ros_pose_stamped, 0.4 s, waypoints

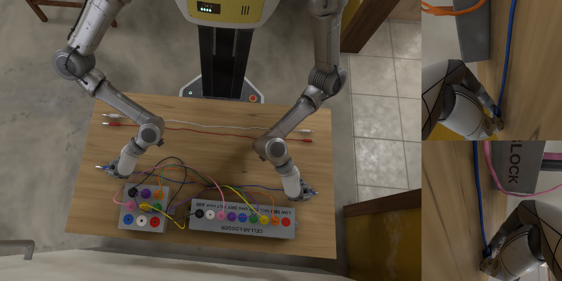R 553 -365 13, 0 -82 -57, 100 0 0, 2, tips 16 38 134, 17 63 136, 7 49 68, -12 47 60. L 569 350 13, 0 82 -58, -100 0 0, 0, tips 17 -39 134, 17 -61 136, 7 -49 68, -12 -47 60. Base. Camera 748 27 1045, -31 -4 -95, -10 99 -1
right_pose: {position: {x: 0.5527, y: -0.3652, z: 0.0126}, orientation: {x: 0.627, y: 0.627, z: -0.325, w: 0.328}}
right_gripper: {position: 0.0019}
right_thumb: {thumb_x: 0.0164, thumb_y: 0.0378, thumb_z: 0.1344}
right_index: {index_x: 0.0169, index_y: 0.0633, index_z: 0.1360}
right_middle: {middle_x: 0.0072, middle_y: 0.0485, middle_z: 0.0676}
right_ring: {ring_x: -0.0115, ring_y: 0.0467, ring_z: 0.0603}
left_pose: {position: {x: 0.5695, y: 0.3498, z: 0.0127}, orientation: {x: -0.629, y: 0.627, z: 0.326, w: 0.325}}
left_gripper: {position: 0.0002}
left_thumb: {thumb_x: 0.0166, thumb_y: -0.0386, thumb_z: 0.1341}
left_index: {index_x: 0.0172, index_y: -0.0613, index_z: 0.1356}
left_middle: {middle_x: 0.0070, middle_y: -0.0487, middle_z: 0.0678}
left_ring: {ring_x: -0.0116, ring_y: -0.0471, ring_z: 0.0601}
base: {forward: 0.0000, left: 0.0000, turn_left: 0.000}

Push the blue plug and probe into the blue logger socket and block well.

right_pose: {position: {x: 0.5111, y: -0.3640, z: 0.0321}, orientation: {x: 0.628, y: 0.630, z: -0.323, w: 0.324}}
right_gripper: {position: 0.0000}
right_thumb: {thumb_x: 0.0169, thumb_y: 0.0457, thumb_z: 0.1324}
right_index: {index_x: 0.0189, index_y: 0.0542, index_z: 0.1330}
right_middle: {middle_x: 0.0071, middle_y: 0.0475, middle_z: 0.0690}
right_ring: {ring_x: -0.0111, ring_y: 0.0460, ring_z: 0.0606}
left_pose: {position: {x: 0.5284, y: 0.3496, z: 0.0328}, orientation: {x: -0.627, y: 0.627, z: 0.325, w: 0.328}}
left_gripper: {position: 0.0000}
left_thumb: {thumb_x: 0.0166, thumb_y: -0.0460, thumb_z: 0.1322}
left_index: {index_x: 0.0182, index_y: -0.0542, index_z: 0.1336}
left_middle: {middle_x: 0.0069, middle_y: -0.0481, middle_z: 0.0681}
left_ring: {ring_x: -0.0111, ring_y: -0.0464, ring_z: 0.0604}
base: {forward: -0.0004, left: 0.0000, turn_left: 0.000}
